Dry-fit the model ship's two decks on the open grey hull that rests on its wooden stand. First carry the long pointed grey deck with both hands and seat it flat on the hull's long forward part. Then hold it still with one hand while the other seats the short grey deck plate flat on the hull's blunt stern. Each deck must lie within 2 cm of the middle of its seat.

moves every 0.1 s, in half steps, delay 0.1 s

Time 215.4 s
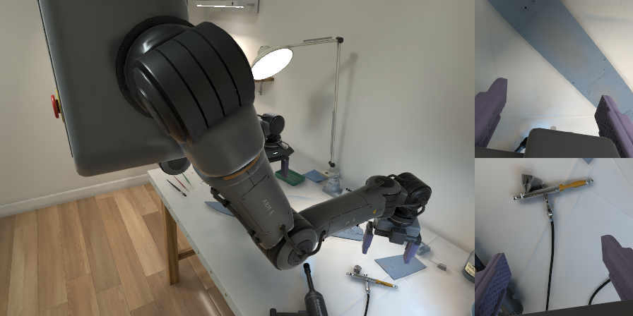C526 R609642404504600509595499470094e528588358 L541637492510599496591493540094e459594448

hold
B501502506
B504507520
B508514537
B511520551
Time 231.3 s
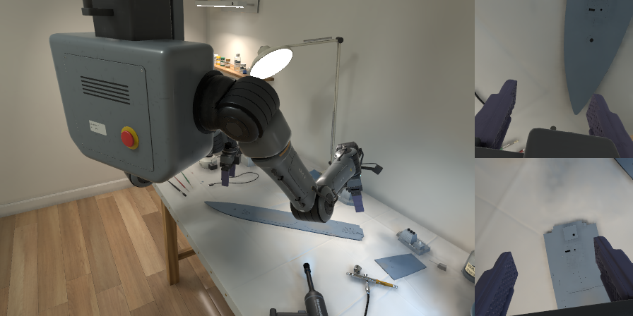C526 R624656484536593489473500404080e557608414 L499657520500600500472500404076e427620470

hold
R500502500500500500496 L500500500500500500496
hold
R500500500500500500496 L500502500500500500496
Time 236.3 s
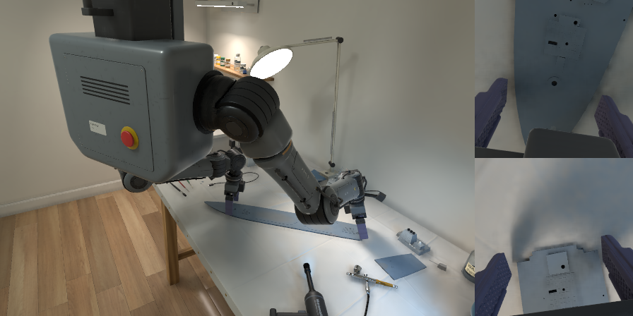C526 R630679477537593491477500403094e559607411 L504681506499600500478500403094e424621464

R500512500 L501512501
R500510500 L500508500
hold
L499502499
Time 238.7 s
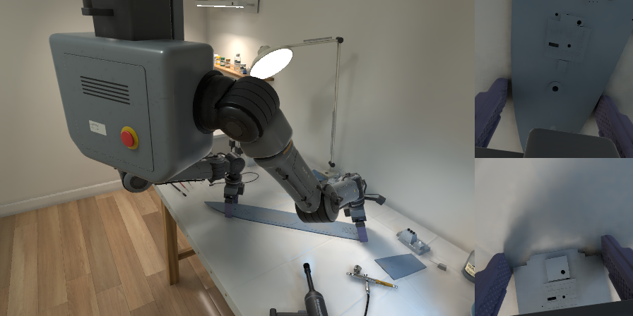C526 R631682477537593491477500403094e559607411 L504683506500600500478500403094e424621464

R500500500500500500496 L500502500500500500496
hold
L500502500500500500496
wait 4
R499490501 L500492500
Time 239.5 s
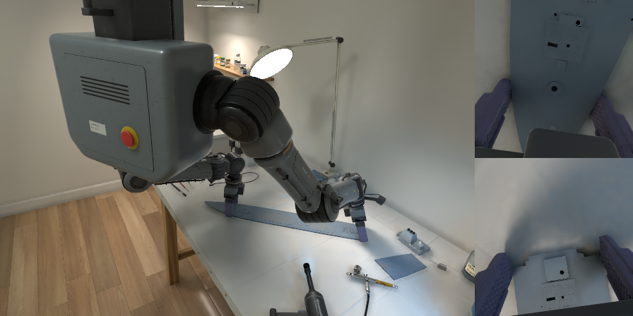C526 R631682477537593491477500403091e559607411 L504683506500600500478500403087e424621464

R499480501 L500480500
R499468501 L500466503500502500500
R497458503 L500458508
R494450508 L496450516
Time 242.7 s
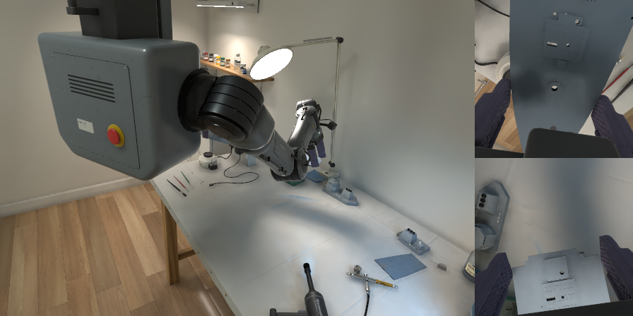C526 R588629517532593481450500413091e542595444 L474630581500600501451501413087e427598507

B487556490
B486560490
B485563489
B484565488
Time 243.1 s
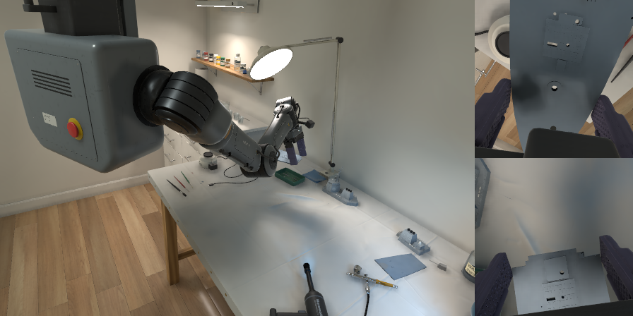C526 R567629520532593480448500415091e519595448 L455630587500600501448501415087e407598514

B485564489
B485562489
B486559489
B487555490
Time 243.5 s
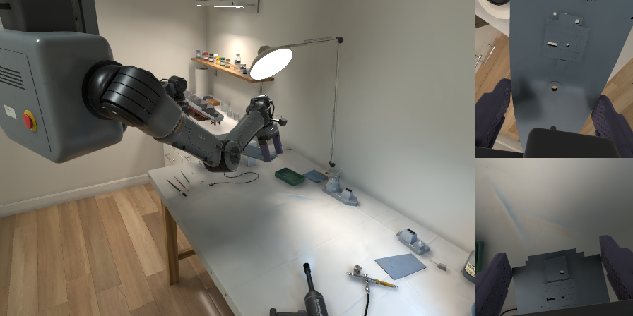C526 R542629524531593479445500416091e492595453 L433630595500600501445501416087e382598524

R500500500 B488548492
B490541493
L504500499 B492532494
B494523496
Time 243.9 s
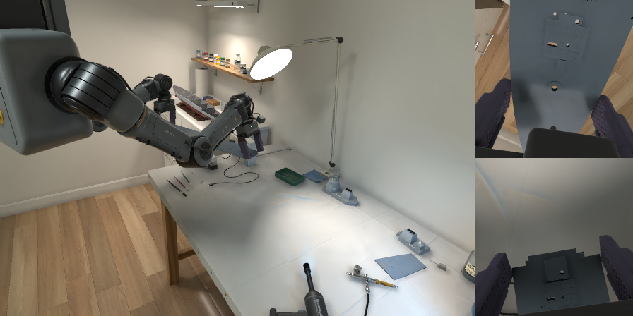C526 R523629527530593478443500418091e471595458 L416630601500600501443500418087e363598532

B497513498
hold
B501502499
B503506498
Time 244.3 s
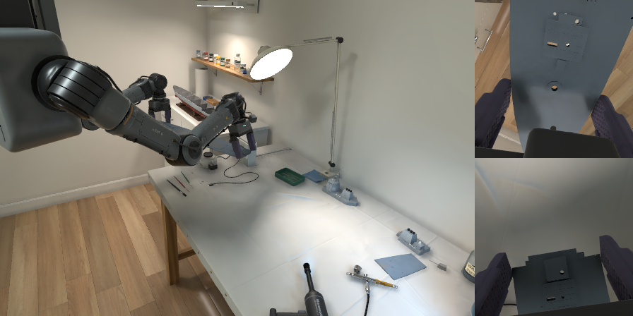C526 R518629529530593478442500419091e465595460 L411630603500600501442501419087e358598534

B505511498
B507516497
B509520496
B510523494
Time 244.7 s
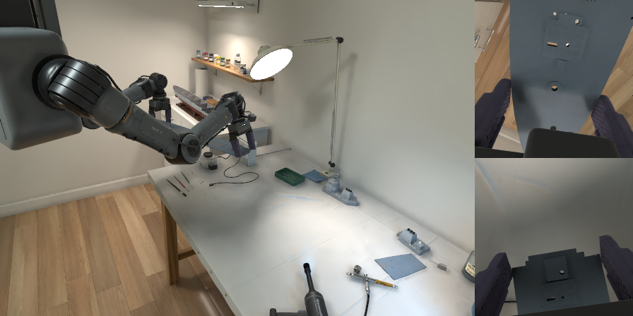C526 R516629531530593478441500419091e463595463 L411630607500600501442501419087e356598538

B512526494
B513530493
B515533492
B517537491
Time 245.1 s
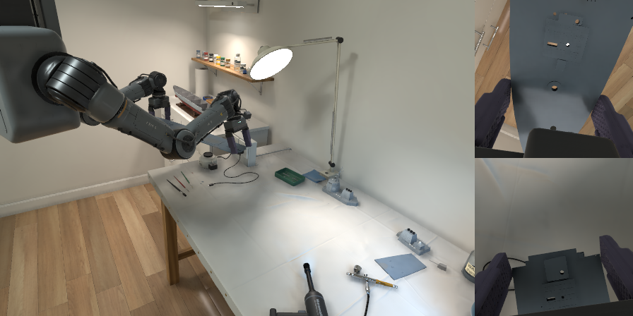C526 R512629539530593477440500420091e457595472 L408630616500600501440501420087e352598549

B518540491
B519543490
B521545489
B523548488
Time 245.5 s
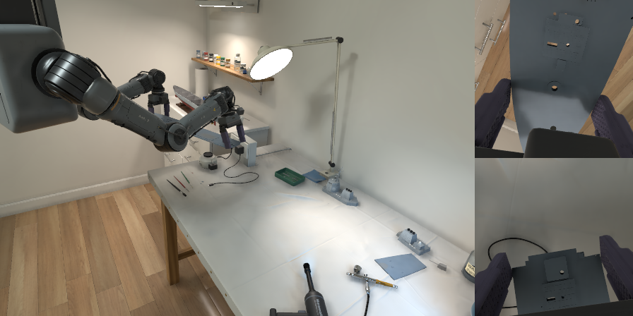C526 R505629552529593476438500422091e448595486 L403630632500600501438501422087e345598566

B524551488
B525554488
B526556487
B527558486
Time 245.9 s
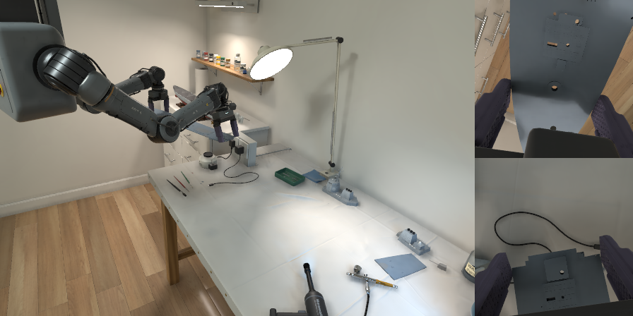C526 R497629568528593475435500424091e438595504 L398630652500600501435501424087e338598588

B527560486
B528562485
B529564485
B530565485
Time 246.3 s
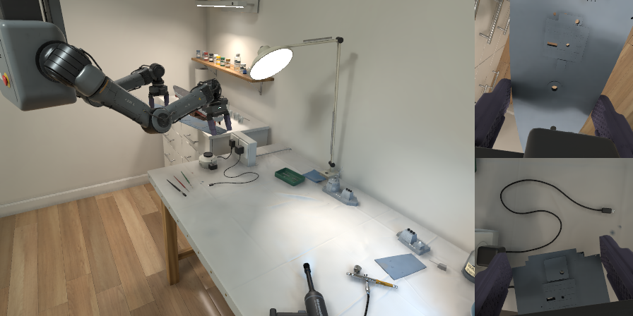C526 R488629587527593474432500427091e426595526 L393630675500600501432500427087e330598614

B531565485
B531566484
B531567484
B531568484
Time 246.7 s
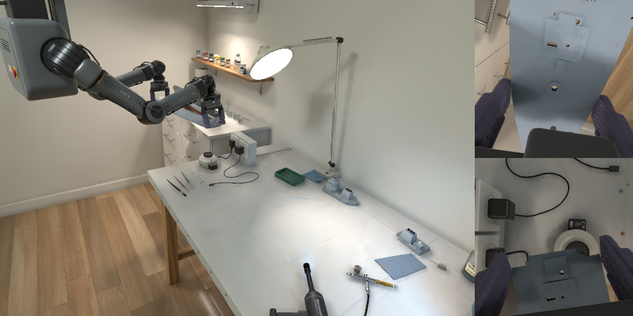C526 R479629609526593473428500430091e415595551 L388630702500600501428501430087e323598644

B532567484
B532567484
B531567484
B531567484
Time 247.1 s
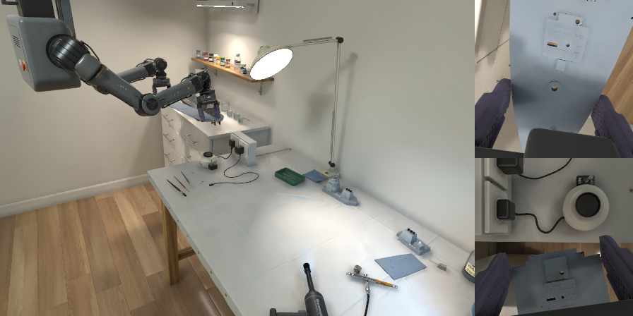C526 R471629632524593472425500434091e404595577 L385630729500600501425501434087e317598674

B531567484
B530566485
B529563485
B529562485
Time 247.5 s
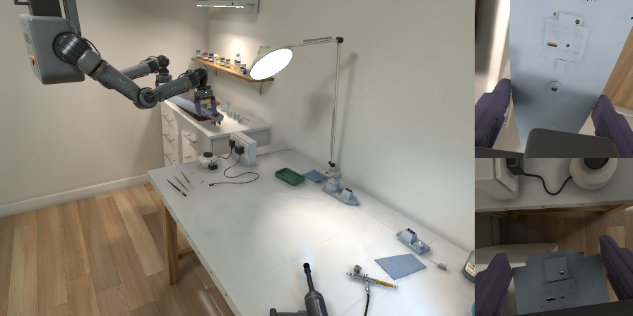C526 R464629655523593471422500438091e394595603 L383630756500600501422501438087e312598704

B528561485
B527559486
B526557487
B525554487
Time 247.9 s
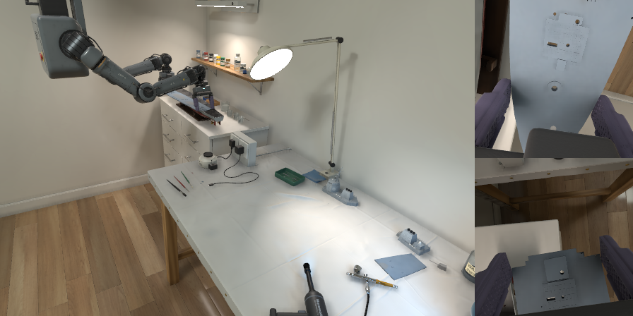C526 R459629676522593470419500441091e387595627 L382630780500600501419501441087e309598732

B524552488
B523550488
B522546489
B520543490
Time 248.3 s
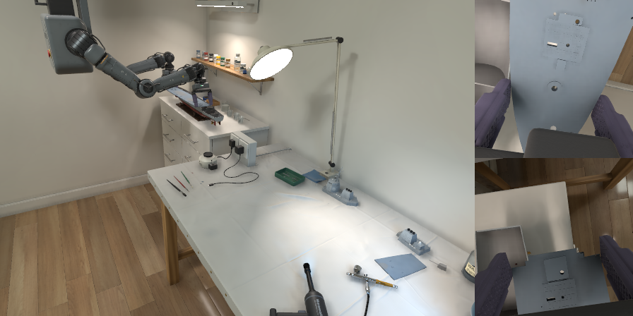C526 R455629694520593469417500445091e382595649 L383630802500600501417501444087e308598756

B519541491
B517538491
B515534492
B514530493
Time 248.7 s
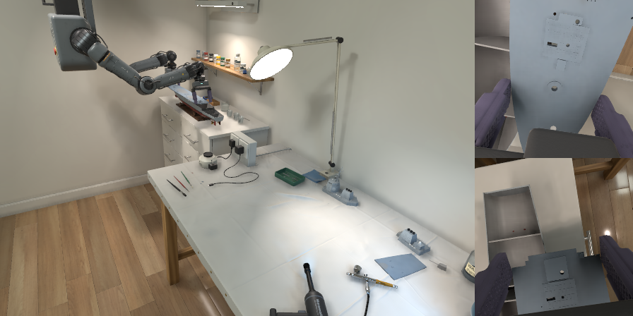C526 R453629709520593468415500447091e378595665 L383630818500600501415501447087e307598775

B512527493
B511523494
B507520496
B503516497
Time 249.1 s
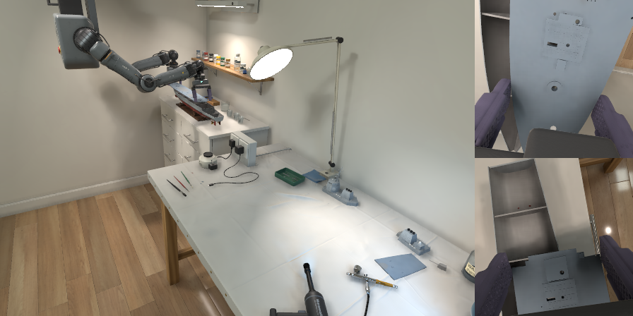C526 R452629718519593468414500449091e376595676 L384630829500600501414501449087e307598788

B500512497
B499508498
hold
hold
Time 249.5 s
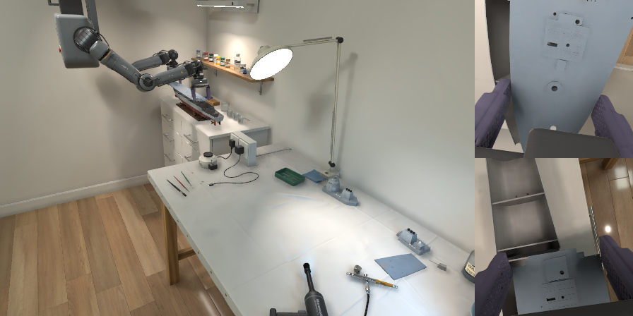C526 R449629722519593468414500449091e373595681 L383630833500600501414500449087e306598792

hold
hold
hold
R515510510500500500500 L514508509500500500500
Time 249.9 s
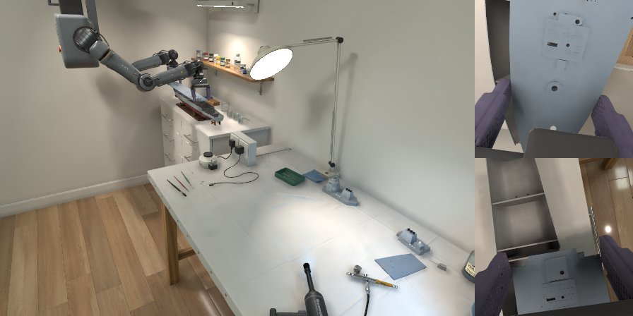C526 R450629722519593468414500449091e373595681 L383630833500600501414501449087e306598792

R532518519 L528518517
R538522521 L532522519500498500500
R530524519501498499500 L527524516
R520528511 L515528510
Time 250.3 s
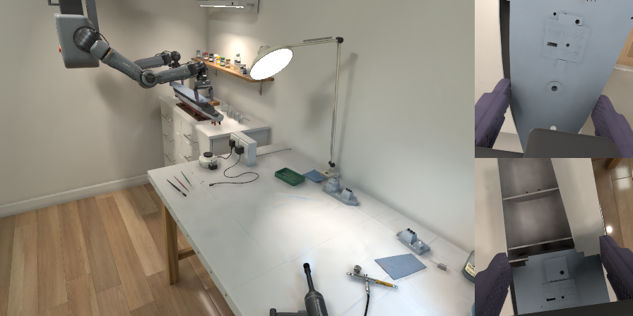C526 R455632725519593467414499449091e376590685 L388634836500600500414500449087e308594795

R514528509 L510528507
R508524506 L508526506
R506520503500500500500 L504520504
R503516503 L501514501
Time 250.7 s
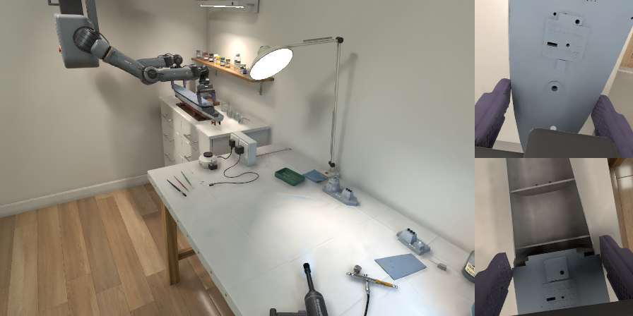C526 R458638727519593468414500449091e378586688 L391640838500600501414500449087e310591797

R501512501 L500510500
hold
L500502500
hold
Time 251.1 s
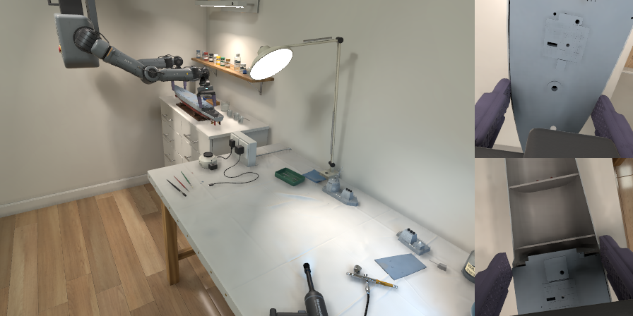C526 R459641727519593468414499448091e378585688 L391642838500600501414500448087e310590797

hold
R500500500500500500510 L500504500500500500510
hold
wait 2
L500500500
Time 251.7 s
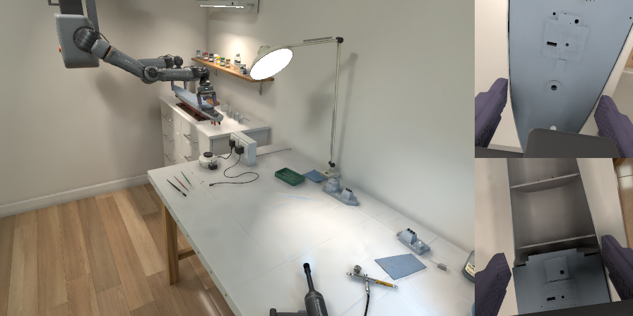C526 R459641727519593468414499448094e378585689 L391642838500600500414500448094e310590798

hold
R500494500 L500494500
R499486499 L500486500
R497476500501498499500 L499476499500500497500
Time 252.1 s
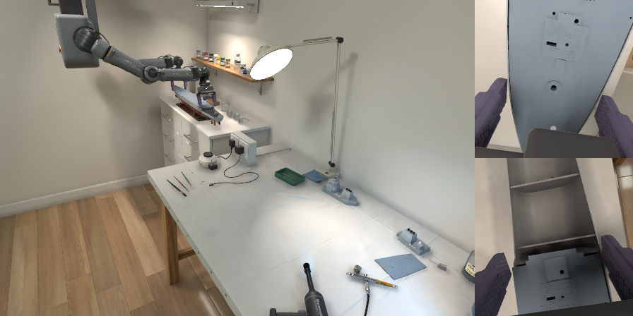C526 R459641727519593468414499448094e378585688 L391642838500600501414500448094e310590797

R493468501504492499500 L496464499503500494500
R489466503506488497500 L493464499504500493500
R486468503507486496500 L490468499507502490500
R482472504510480496500 L487470499507502487500
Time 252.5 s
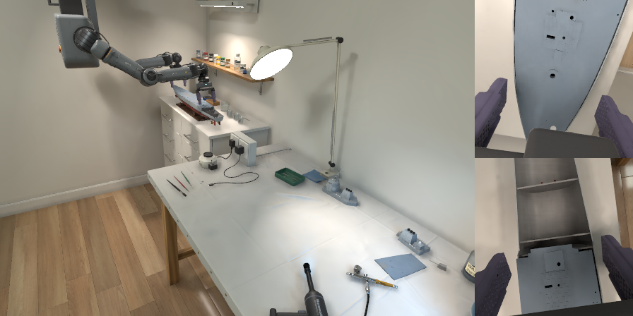C526 R457634728522593471417502444094e377589685 L390635838504600502414504448094e308593796

R477478506510476496500 L483476497509500486500
R475482505511476494500 L483480497510500485500
R473484510514474492500 L484484498510500482500
R473488510514472489500 L482486498511500480500
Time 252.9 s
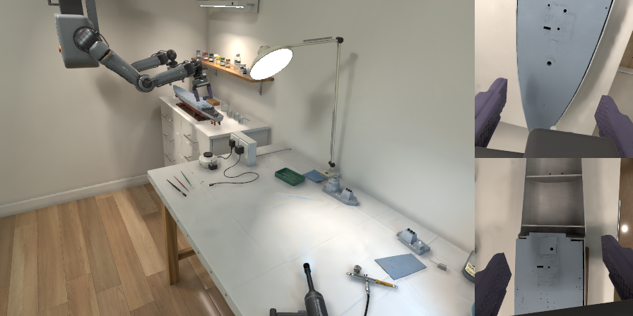C526 R453628729530594483428511431094e371598681 L387629837515598509415517450094e302601792

R472492508513472487500 L480488497511502480500
R470492507513472487500 L482490498513502479500
R472492508514472486500 L483492497513500479500
R470496510513472485500 L480494497513500479500
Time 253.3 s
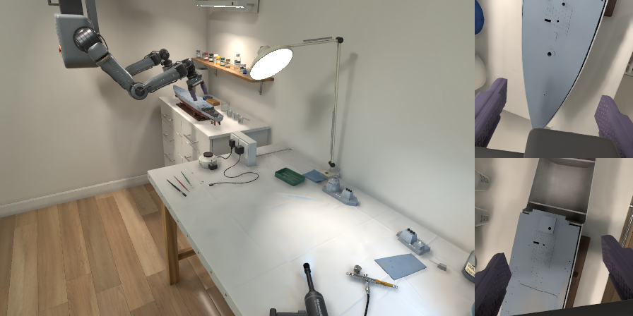C526 R446626731540592501446524420094e361608677 L383626837530594518419535453094e293610788

R470498510513472485500 L480496497513502479500
R472498508513474482500 L480496497511502480500
R470498510513474482500 L480496497511500480500
R472498508510478485500 L483498497510500482500
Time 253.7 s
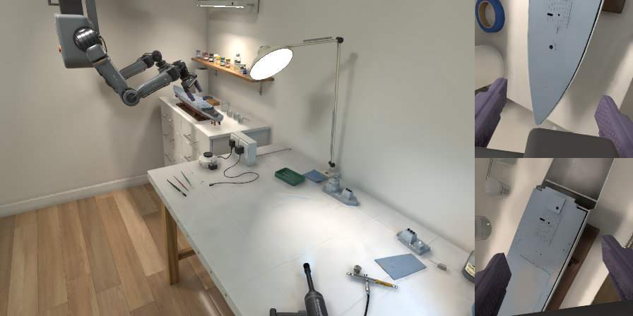C526 R440625733549585519468538414094e350615672 L379625836544586526426552458094e282617785

R476498507509482486500 L484498498510500485500
R486498503507488490500 L490498499507500490500
hold
R500500503
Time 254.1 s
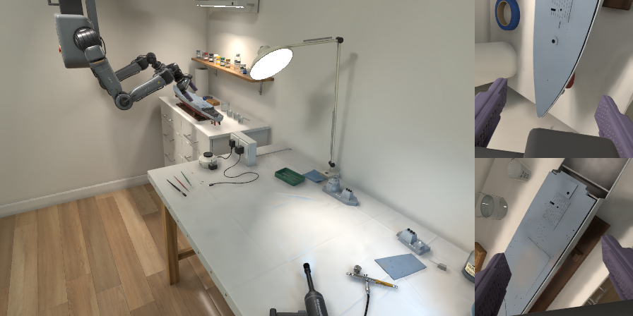C526 R435625734554578532484547413094e342619668 L375625836554578532432562462094e272620784

hold
hold
B500498500
B499494501
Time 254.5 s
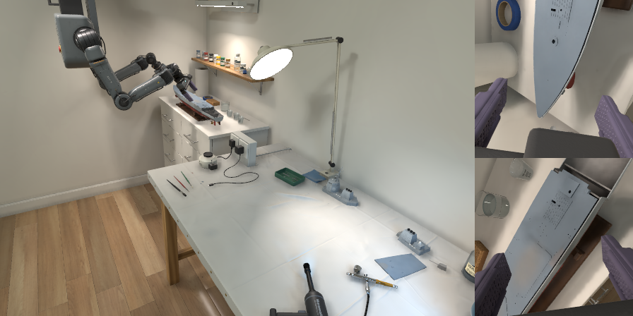C526 R435625734554578532484547413094e342619668 L375625836554578532432563462094e272620784

B498488502
B497482504
B496476505
B495470506
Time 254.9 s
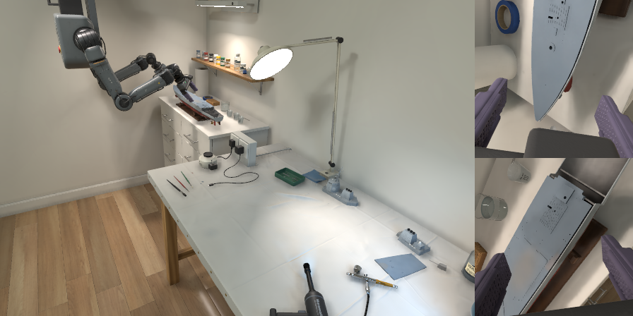C526 R436625731554578533485547413094e344619664 L376625832554578532432563461094e273620779

B494465507
B494459508
B493454509
B492450510
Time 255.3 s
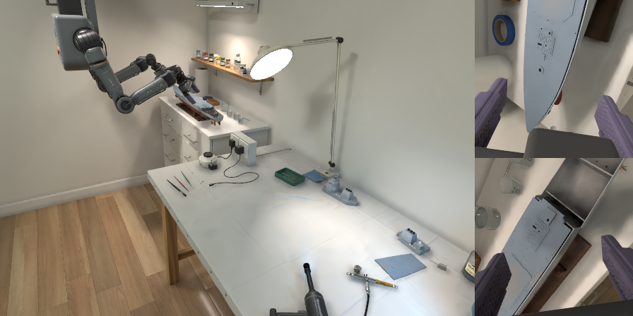C526 R441625720553578534487547413094e351619651 L379625820553578533433563460094e277620765

B492446511
B491442512
B491438512
B490435512
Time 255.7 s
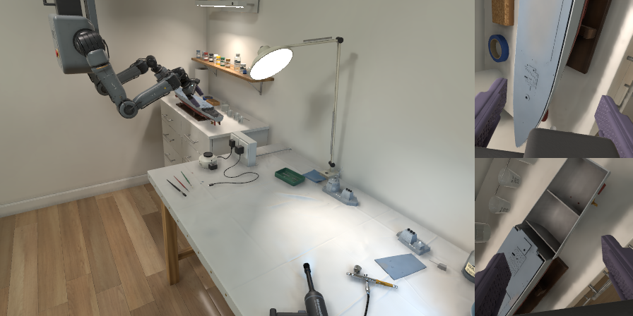C526 R450625704552578535490547412094e362619632 L384625801552578535434563458094e284620743

B490433513
B490431514
B489430514
B489429514
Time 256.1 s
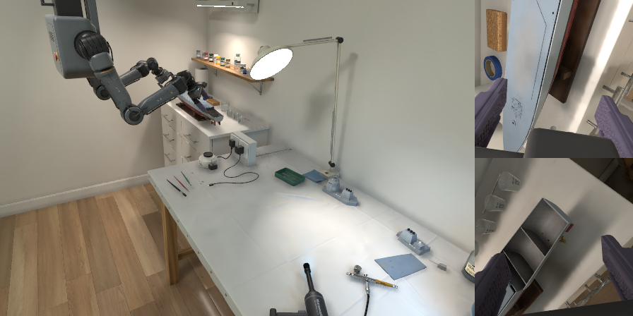C526 R461625683551578537493547412094e376619608 L392625778550578537436563455094e294620716

B489428514
B489428515
B490430514
B490431514
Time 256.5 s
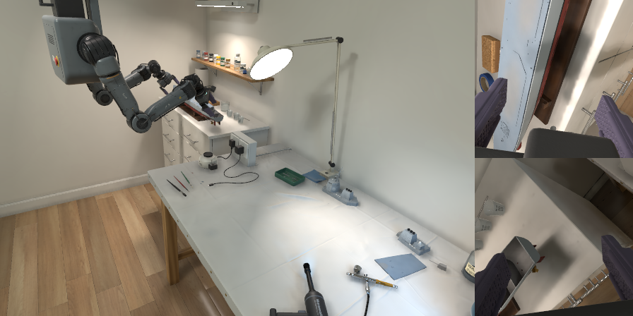C526 R474625662549578540497547412094e392619583 L401625753549578539438563452094e306620687

B490432514
B490434513
B490438512
B491441512
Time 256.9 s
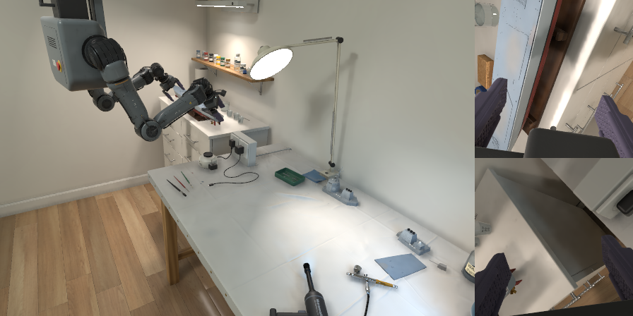C526 R488625642547578542501547412094e409619560 L410625730547578541440563450094e319620660

B492444511
B492449510
B492453509
B493458508
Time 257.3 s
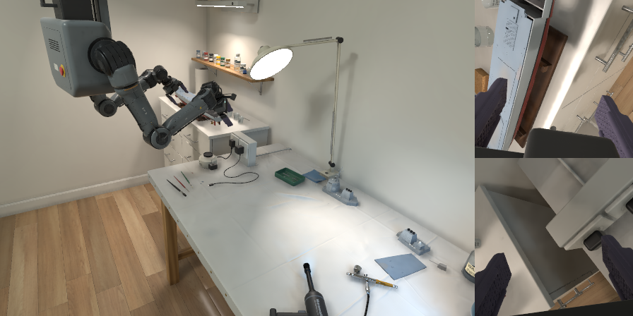C526 R499625626546578543504547412094e423619542 L419625712546578543442563448094e330620639

B495463507
B496469507
B496475506
B496481504
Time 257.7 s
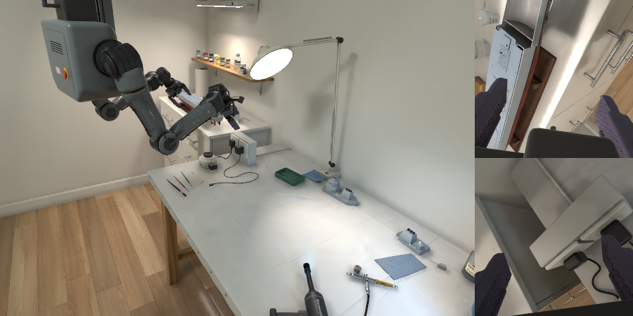C526 R508625616545578544506547412094e434619529 L425625700544578544443563446094e337620625

B497486502
B499492501
B500497501
B499496501
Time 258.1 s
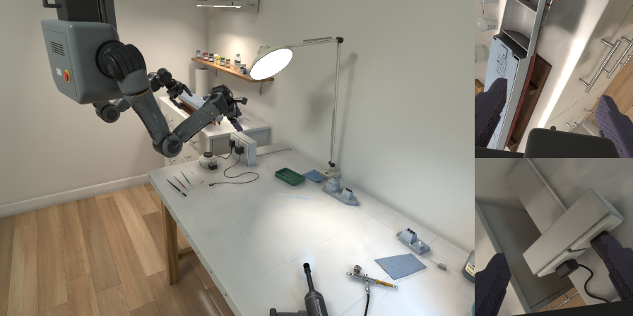C526 R511625612544578545506547412094e437619525 L428625695544578544444563446094e340620619

B497490502
B494483503
B492477504
B491471505
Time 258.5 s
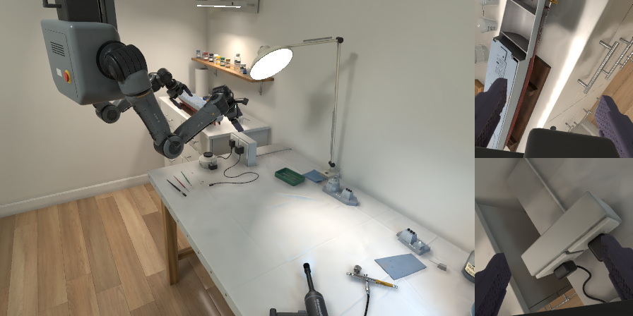C526 R512625609544578545507547412094e439619521 L428624692544578545444563446094e342620615

B490466507
B488462508
B486457508
B485452509
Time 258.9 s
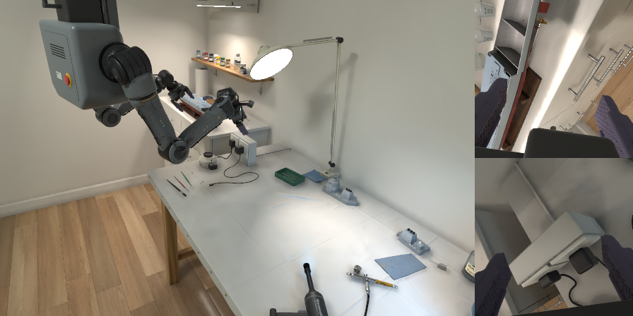C526 R518625599543578546509547412094e447619510 L433625680543578546445563444094e348620601

B484448510
B483445511
B482441511
B481439512
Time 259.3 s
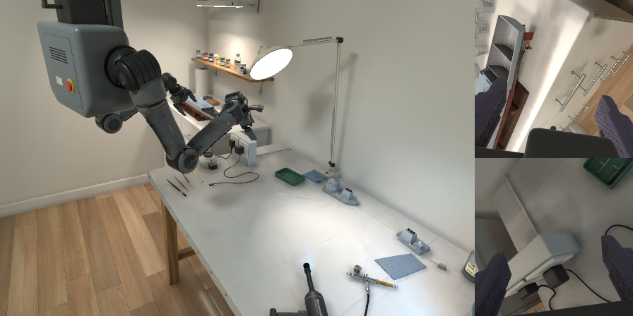C526 R527625583542578547511547412094e459619491 L440625661542578547447563443094e357620580

B480436512
B480434513
B479432513
B479431513
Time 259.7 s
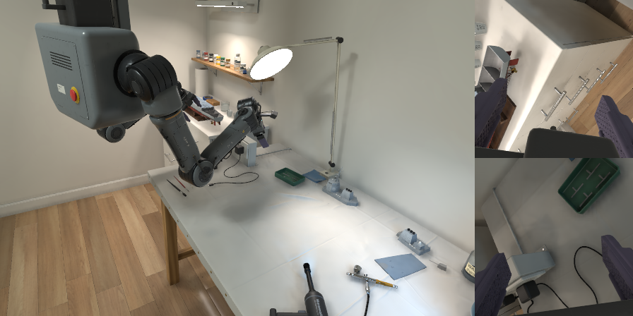C526 R539625563540578549515547413094e475619469 L449625638540578548449562441094e370620554

B479431513
B479431513
B479431513
B479433513
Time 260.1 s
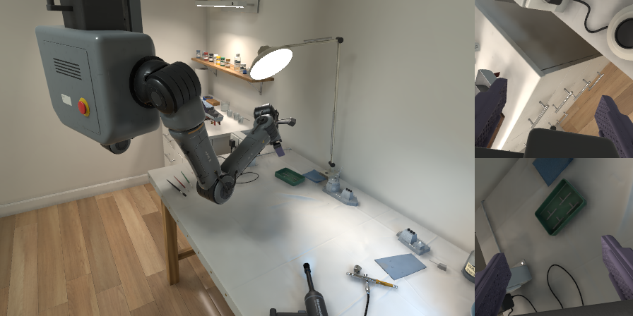C526 R554625542538578550518547414094e493619446 L461625614538578550452563439094e385620526

B480434513
B480436513
B481438512
B482441511
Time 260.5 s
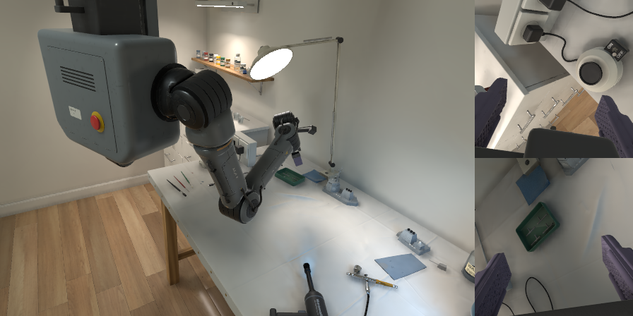C526 R568625523536578552522547414094e511619424 L472625591536578551454563437094e400620501

B483445511
B484449510
B485453509
B486457508
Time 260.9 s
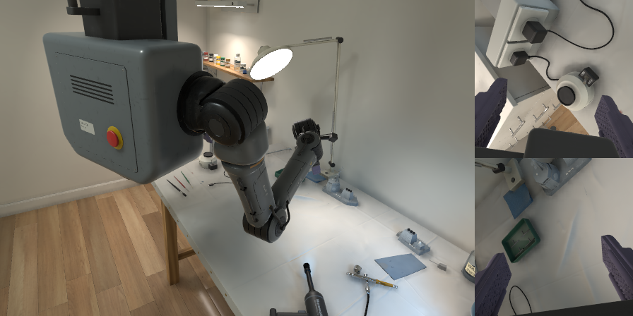C526 R581625507534578553524547415094e527619407 L483625571534578552456563435094e413620479

B488462507
B490467506
L499498501501500499500 B492472506
B493478505
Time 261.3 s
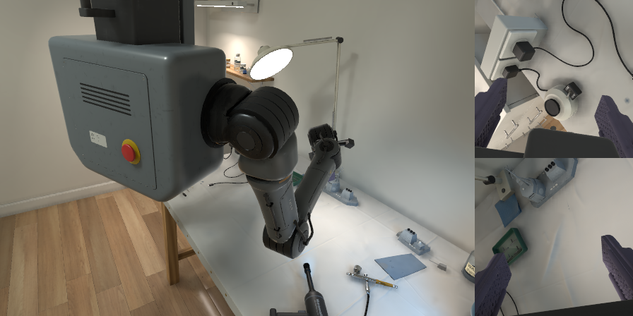C526 R590625496533578554526547416094e539619395 L491625558533578553458563434094e423620465

L499500501 B494484503
B496489501
hold
hold
